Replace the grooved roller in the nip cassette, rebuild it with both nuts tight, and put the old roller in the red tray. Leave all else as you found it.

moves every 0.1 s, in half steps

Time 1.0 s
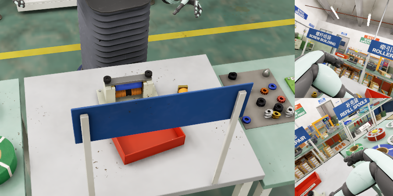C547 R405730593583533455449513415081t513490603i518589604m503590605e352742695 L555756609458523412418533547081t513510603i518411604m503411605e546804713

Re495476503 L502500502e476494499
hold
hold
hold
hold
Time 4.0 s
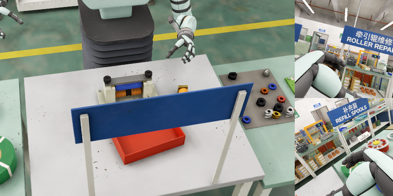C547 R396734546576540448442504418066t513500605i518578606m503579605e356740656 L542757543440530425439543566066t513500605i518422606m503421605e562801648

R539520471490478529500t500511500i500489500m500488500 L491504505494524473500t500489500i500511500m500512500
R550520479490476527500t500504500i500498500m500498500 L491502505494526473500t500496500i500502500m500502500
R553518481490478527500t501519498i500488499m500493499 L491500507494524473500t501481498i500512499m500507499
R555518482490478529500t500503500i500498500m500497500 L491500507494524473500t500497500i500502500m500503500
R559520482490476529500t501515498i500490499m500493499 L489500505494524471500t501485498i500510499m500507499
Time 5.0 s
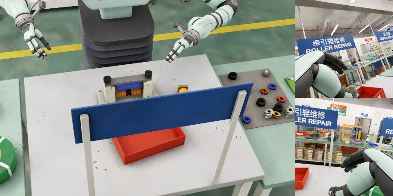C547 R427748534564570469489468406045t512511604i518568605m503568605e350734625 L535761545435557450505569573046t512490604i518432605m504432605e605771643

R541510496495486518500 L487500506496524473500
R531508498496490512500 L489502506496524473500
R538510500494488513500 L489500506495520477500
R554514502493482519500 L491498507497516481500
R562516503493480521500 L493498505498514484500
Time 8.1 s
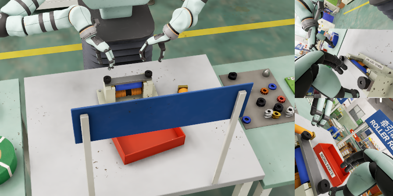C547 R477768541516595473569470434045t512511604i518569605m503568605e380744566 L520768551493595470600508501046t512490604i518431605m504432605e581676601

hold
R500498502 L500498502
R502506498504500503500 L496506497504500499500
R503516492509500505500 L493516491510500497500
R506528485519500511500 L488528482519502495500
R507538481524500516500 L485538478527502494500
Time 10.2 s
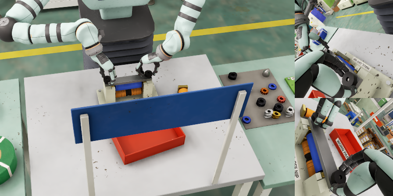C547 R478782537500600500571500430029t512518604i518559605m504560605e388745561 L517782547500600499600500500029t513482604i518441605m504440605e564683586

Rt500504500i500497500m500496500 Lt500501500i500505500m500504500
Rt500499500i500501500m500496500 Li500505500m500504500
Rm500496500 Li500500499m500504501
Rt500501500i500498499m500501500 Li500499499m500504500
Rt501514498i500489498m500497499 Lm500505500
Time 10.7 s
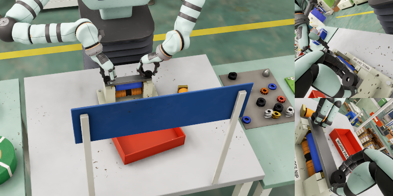C547 R478782537500600500571500430027t512518604i518559605m504557605e388745561 L517782547500600499600500500026t512483604i518443605m504445605e564683586

Rt503526492i499482494m500493497 Lm500505500
Rt504534486i499477491m500489496 Lt501489498i500506499m500503499
Lt502478494i499513496m500507496
Ri498477491m501488496 Lt502475493i499515496m500508496
Lt502477493
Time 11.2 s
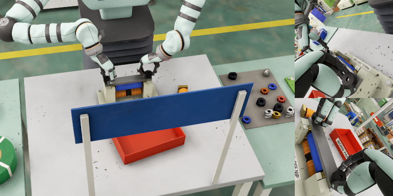C547 R478782537500600500571500430021t513522604i517556605m503556605e388745561 L517782547500600499600500500021t512480604i517445605m503447605e564683586

Lt503477493i500515496m501509497
Li500515495
Rt499532485i504476490m501491496 Lm501509496
L499498504t503474490i499517493m500510495
Lt503477492i499515495m500509496
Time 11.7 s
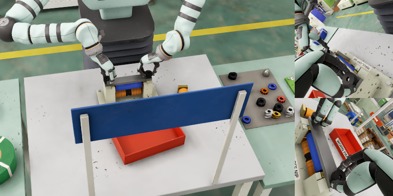C547 R478782537500600500571500430020t513522604i523554605m504555605e388745561 L517782546500600499600500500021t512480604i519446605m504448605e564683586

R501496504500492500500i494481493m500489496 L501498504500492500500t503475491i498515494
R502496502500460500500 L502498502500462500500t503472489i498517493m501509496e523500509
R502496502500428500500t509528489i491485494m500490496 L500496502500428502500t504469487i498519492m501511495
R502496500500414500500t510531486i493480491m501488495 L500496502500412502500t505467487i499520492
R500496500500410500500t511531486 L500496500500410500500
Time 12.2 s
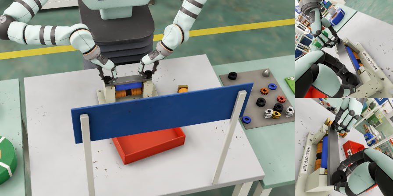C547 R478782538500600500595500468020t509522604i519555605m502555605e385743562 L517782546500600499589500545021t511480604i516446605m504448605e571682590

R500496500500410500500m502489495e526510488 L500498502500410500500t505467486
R502498502500410500500i500476490 L502498502500410500500
R501496504500410500500 L501498504500410502500
R499496504500416500500t503525490i502481493m501493497 L499496504500416502500t503474491i501515494m500508496e479510481
R499496504500448500500t500509498i501493499m501498499 L499496504500450500500t501491498i500506498m500503499
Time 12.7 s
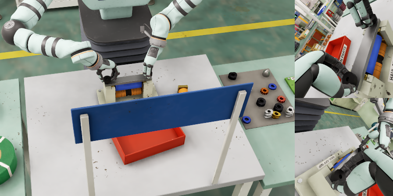C547 R478782537500600500587500550021t514522604i515557605m502554605e395745556 L518782546500600500526500597020t512480604i517446605m503448605e575687589

Rt499499500i500501500m500501500 L497496504498484500500t500501500i499500500m500499500
R499496504498498500500t500499500i499501500m500502500 Lt500502500i499499500
Rt500498500i499501500m500502500 L499498504500500500500t500502500i499499500m500499500
Rt500498500i500502500m500503500 Lt501502500i500498500m500498500
Rt500495499i500505499m500506500 Lt501505500i500495500m501493500
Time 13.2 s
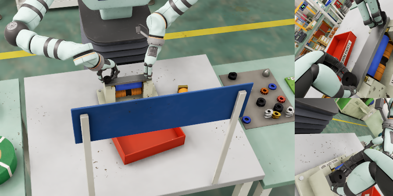C547 R478782537500600500582500557027t512519604i515559606m502556605e397745556 L517782546500600500519500598026t511483604i516443605m503445606e573687588

Rt501490499i501510499m501513500 Lt501508500i501487500m501485499
Rt500491500i502509500m501511500 Lm500486499
Rt500495500i502505500 Li501494500m500492499
Lm500498500
Ri501500500
hold
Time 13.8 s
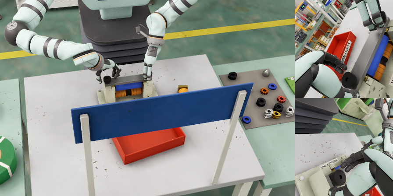C547 R478782537500600500582500557046t513510604i518569605m503569605e397745556 L517782546500600500519500598047t512491604i517432605m504431605e573687588

L500496502
Rt500500501
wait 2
R517498507 L492498489
R531498507502500502500 L483498477
R534498505 L481498477
R534498505 L481498479500500500500t501497500
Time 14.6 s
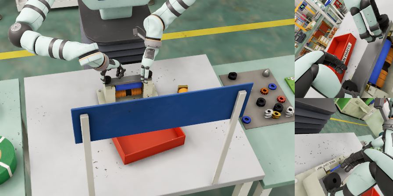C547 R483782538499600500582501557051t512506605i518569605m503569605e401745554 L514782543500600500519500598052t512496604i517432605m504431605e570688586

R531498513t500505500 L488496474
R523498524t502507500 L500496470t500491500
R512496532t504508500 L514496474t497490500
R501496536t507508500 L527496484
R485496532t510506500 L533496499t493495500
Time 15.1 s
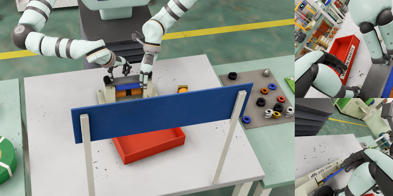C547 R488782543499600500582500557043t505513604i518569605m503569605e404746553 L515782535500600500518500598042t517486604i517432605m504431605e568688585

R473498522t511501500 L531498511t493500500
R468498510t509497501 L523498522t494503500
R469498493t505495501 L514498528t496506500
R477498480t502493501 L502498531t499508501
R490498474t497495500 L490498529t501508501
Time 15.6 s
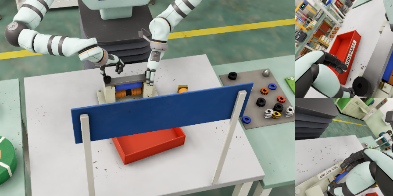C547 R481782543499600501582500557042t519514604i518569605m503569605e397745556 L520782540500600500519500598041t507485604i517432605m504431605e574688588

R504496474t495495500 L479498521t504508501
R514496476t493496500 L470498512t506506500e473494488
R525498483t491500500 L468498497t508503500
R531498496t491504500 L474496484t508499500
R531496511t494506500 L486496474t506495501
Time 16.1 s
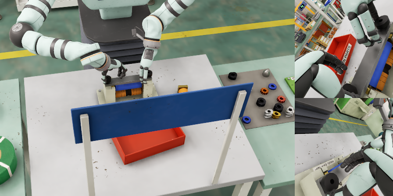C547 R485782538499600501582500557052t512504604i518569605m503569605e403745553 L513782542500600500519500598054t512498604i517432605m504431605e569687585

R527496524t497507500 L498496469t504493501
R514496532t501508500 L512496475t500491500
R501496535 L523496483t497491500
R487496531t508505501 L531496494t494493500
R476498523t510501501 L535498507
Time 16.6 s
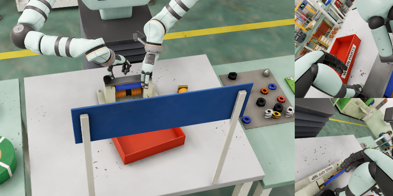C547 R487781544499600500582500557040t505517603i518569605m503569605e402745554 L516781535500600500518500598041t520485604i517432605m504431605e570688586

R470498510t510496501 L527498520t491502500
R468498495t508493501 L516498531t491506500
R474498482t505491501 L501500533t493510500
R484498473t501489501 L487498531t498511500
R498498471t497490500 L477498521t501510500
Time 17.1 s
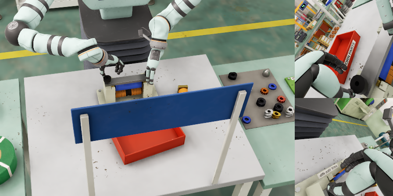C547 R481781542499600501582500557043t520513605i518569605m503569605e398745555 L519781542500600500519500598043t506487604i517432605m504431605e574688588

R512498473t494492500 L470498512t505508501
R525498483 L470498498t507503501e466498485
R531498494t492501500 L474498484t508500501e468498485
R529496510t493504500 L485496478t507495501
R525496524t495508500 L498496471t505492501
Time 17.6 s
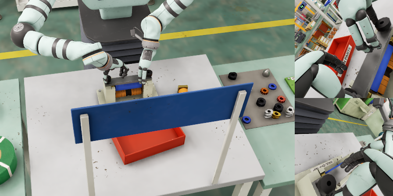C547 R486781538499600501582500557055t511501604i518569605m503569605e404745553 L512781540500600500519500598055t514499604i517432605m504431605e568687585

R516496531t499510500 L514496474t501490501
R503496535t504511500 L525496481t497489500
R489496533t509510501 L533498495t494492500
R476496525t511505501 L535498507t492496500
R470498512t512499501 L527498520t491501500
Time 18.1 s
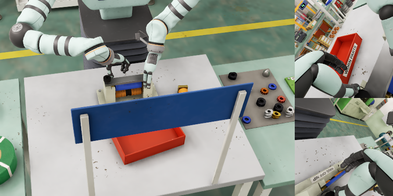C547 R486781545499600500582500557038t508518603i518569605m503569605e401745554 L518781536500600500518500598038t518482604i517432605m504431605e571688586

R468498497t509495501 L516498529t492506500
R474500484500500500500t505492501 L503500533t494509500
R484500473t501491501 L489500531t498511500
R498498471t498490501 L478498523t501510500
R512498473t495492500 L470498514t505508500
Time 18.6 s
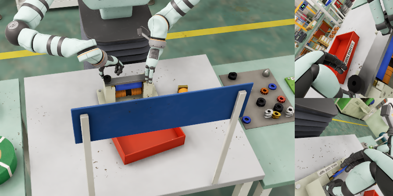C547 R481781541499600500582500557046t522511605i518569605m503569605e398744555 L518781543500600500519500598047t505491603i517432605m504431605e574688588

R523498481t493495500 L470498498t507504501
R529498492t492500500 L476498484t508500501e466500485
R531498509t491504500 L485496476t507497501
R527496524t493508500 L498496471t504493501
R515496533t497511500 L512496473t501491500
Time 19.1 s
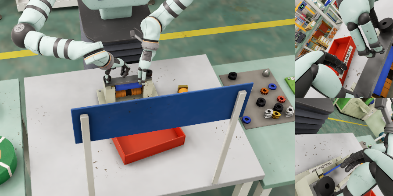C547 R487781539499600500582500557055t507501604i518569605m503569605e404744553 L512781538500600500518500598054t518498604i517432605m504431605e567687585

R505496537t503512500 L525498481t497490500
R489496533t507510501 L533498495t494491500
R476496525t510505501 L535498507
R470498512t510499501 L527498520t491501500
R468498497t507495501 L520498529t493505500
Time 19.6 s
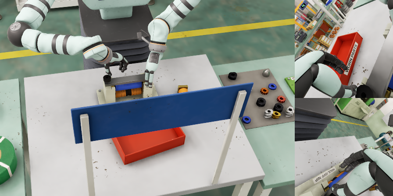C547 R484781545499600500582501557038t513518604i518569605m503569605e399744555 L519781537500600500518500598038t513482604i517432605m504431605e573688587

R464498487t504493501 L515500537t496507500
R462500480t501492501 L510500542t499507500
R480498471t498495500 L493498537t502504500
R501496466t497498500 L474496529t503502500
R505498477t497499500 L480498515
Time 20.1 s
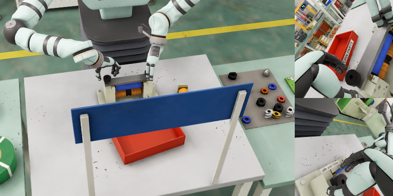C547 R478781539500600500582500557046t515510605i518569605m503569605e396743556 L519781546500600500518500598046t511490604i517432605m504431605e576688589

R503498494t498500500 L493498507
hold
hold
hold
hold
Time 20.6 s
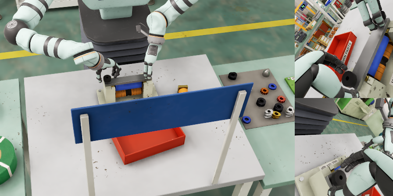C547 R478781538499600500582500557047t513510605i518569605m503569605e397743555 L518781547500600500519500598046t512490604i517432605m504431605e575688588

L502498500
hold
hold
hold
R516496504 L490498488
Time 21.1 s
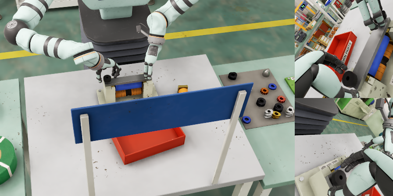C547 R478781538499600500582500557047t513510605i518569605m503569605e397743555 L518781546500600500519500598046t512490604i517432605m504431605e575688588

R532496505 L479498477e470496486
R536498503 L475498476e466494485
R534498503 L479496477e472502486
R528496514 L490496474t500496500e483506489
R523496526t502504500 L502498472t498495500e493508493
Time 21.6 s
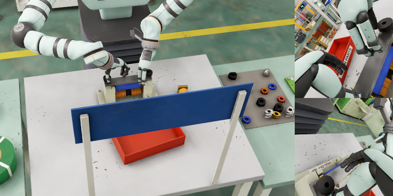C547 R487781539499600500582500557049t509507604i518569605m503569605e404744553 L512781539500600500518500598049t517493604i517432605m504431605e568687585

R512496532 L516496476t497494500e504506499
R497498534t506504500 L527496484t494496500e518504505
R484498530t508501500 L532498501t493500501
R471496520t508497500 L531496513
R467496505500500498500t505495500 L521496523t497504501
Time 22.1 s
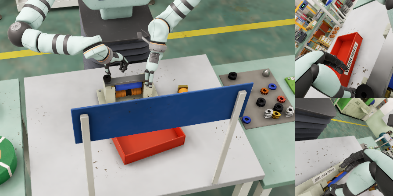C547 R484780545500600500582500557042t516515604i518569605m503569605e400744554 L519780537500600500519500598042t510486605i517432605m504431605e572688587

R469498489t502494500 L510498530t500505500
R479498477t499495501 L498498530
R492498473t497496501 L486498528t503504500
R506498475 L475498517t504502500
R519498479t496500500 L469498506t504500500
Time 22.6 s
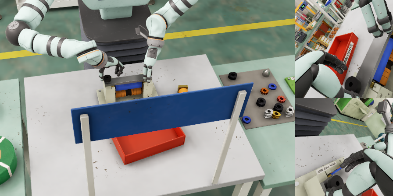C547 R482780539500600501582500557051t516505605i518569605m503569605e399744555 L516781543500600500519500598051t510495605i517432605m504431605e573687588

R528496490t496502500 L471498492t504497500
R532496503t497505500 L481498479t503495500
R528498516t499505500 L494496473t501495500
R520498529t500506500 L506496473500500500500t499495500
R505496535t502505500 L519496481t497496499
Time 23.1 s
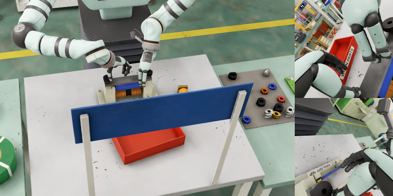C547 R488780541500600500582500557046t507510604i518569605m503569605e404744553 L513780536500600500518500598044t518488605i517432605m504431605e568688585

R491498533t505504500 L530498490t494498499e511500506
R480498525t507500500 L532498503e517500509
R469498516t506496500 L526496516t496504500
R468498499t503495500 L518498527t498506501
R472498486t501493500 L508500531t499507501
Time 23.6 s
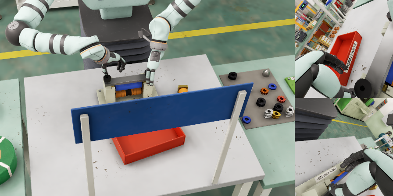C547 R482780545500600500582500557042t517514604i518569605m503569605e398744555 L520780539500600500518500598044t509487604i517432605m504431605e574687588

R483498475t499493500 L494498529t501506501
R492498471t497494500 L482498526t503504500
R490498472t496497500 L486498528
R485498478t496499501 L496498530t503500500
R490496488t498502500 L499498522t502498500
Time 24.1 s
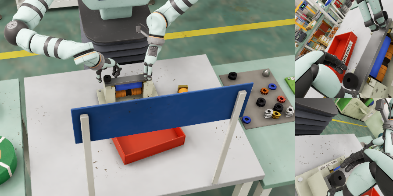C547 R478780537500600501582499557049t513507604i518569605m503569605e397743555 L518781546500600500518500598049t512493604i517432605m504431605e575687588

R496496499
Lt500498500
Rt500501500
Rt500503500i500497500m500498500 Lt500497500i500503500m500503500
R502498502t500505500i500495500m500496500 L502498500t500495500i500505500m500505500
R502500502500500502500t500505500i500495500m500496500 L502498498t500495500
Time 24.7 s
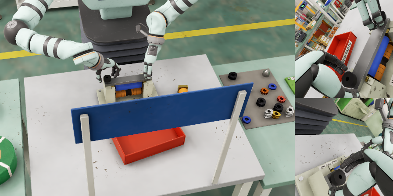C547 R478780537500600500582500557043t513512604i518566605m503567605e397743555 L518781547500600500518500598043t513489604i517434605m504433605e575687588

Rt500504500i500495500m500496500 Lt500495500i500505500m500505500
Rt500504500i500495500m500496500 Lt500496500i500505500m500505500
Rt500504500i500495500m500496500 Lt500496500i500505500m500505500
Ri500495500m500496500 Lt500496500i500505500m500505500
Rt499504500i500495500m500496500 Lt500496500i500505500m500505500
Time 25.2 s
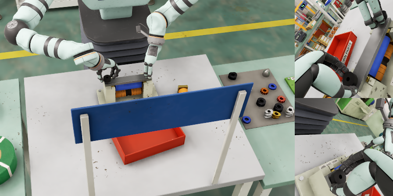C547 R478781537499600500582500557030t513517604i518559605m503561605e397743555 L518781546500600500518500598029t513483604i517441605m504441605e575687588

Ri500499500m500496500 Lt500496500i500505500m500505500
Rt500504501m500496501 Lt500501500i500503500m500505500
Rt500499500m500496500 Li501500500m500505500
Rm500495500 Lm500505500
R499498504500488500500t500504499i500497499m500499499 L499498504500488500500t500497500i500502500m499500500
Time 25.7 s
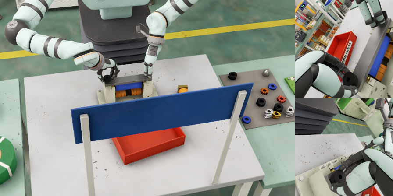C547 R478781537499600500582500557027t513519605i518559606m503556605e397743555 L518781546500600500518500598025t513483605i518444606m504447606e575687588

R499498504500454500500t501512498i500492498m501497499 L499498504500454500500t501491499i500506499m500501499e456490484
R500494502500434500500t501517496i500490497m501496498 L500494502500434500500t501488498i499508498m500502498
R500484502500458500500t501517495i499489497m501494498 L500484502498458498500t501488497i499509497m500504498
R498472502500490500500t501518495i499488497 L503472505498490498500t501486497i499510497m500505498
R488464500500512500500t501514497i499491498 L514462512500512500500
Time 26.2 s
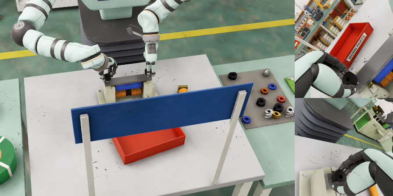C547 R478778537500600501558500581023t513522604i518557605m504556605e404741552 L518778546501600500485500599022t513481604i517445605m503447605e566683587

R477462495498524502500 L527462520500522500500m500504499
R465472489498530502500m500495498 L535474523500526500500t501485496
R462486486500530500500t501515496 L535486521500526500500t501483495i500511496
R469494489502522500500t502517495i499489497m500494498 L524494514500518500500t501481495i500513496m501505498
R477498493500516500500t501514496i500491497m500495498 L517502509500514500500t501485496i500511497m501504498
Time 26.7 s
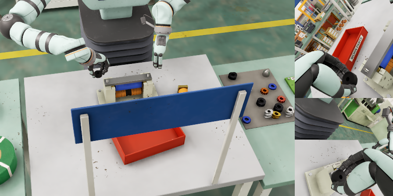C547 R469772534499600500576501565023t513521605i518557605m503556605e393737556 L526772551501600500506500600021t512480604i518445605m503447605e581681596

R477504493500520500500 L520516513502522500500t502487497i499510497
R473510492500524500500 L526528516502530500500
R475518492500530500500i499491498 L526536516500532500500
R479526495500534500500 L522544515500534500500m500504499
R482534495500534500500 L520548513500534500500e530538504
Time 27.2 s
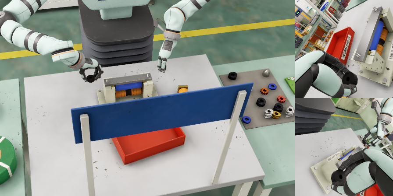C547 R463777532499600500590500544023t513521604i518557605m503556605e385739561 L532781554501600500533499594022t513480604i517445605m504447605e592690600

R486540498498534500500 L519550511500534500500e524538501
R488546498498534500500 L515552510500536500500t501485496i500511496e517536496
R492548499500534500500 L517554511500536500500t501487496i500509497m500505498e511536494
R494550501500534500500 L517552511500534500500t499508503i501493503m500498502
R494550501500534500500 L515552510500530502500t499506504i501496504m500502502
